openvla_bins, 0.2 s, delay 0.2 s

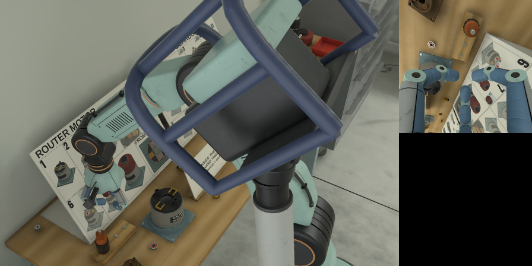R -225 174 1226, 2 68 74, -72 -50 48, 23, tips 0 -20 133, 17 10 133, -17 10 133. Base. Camera 1086, 0 -75 -66

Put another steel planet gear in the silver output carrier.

101 147 111 132 119 119 42 128 128 128 128 128 128 128 128 128 128 128 128
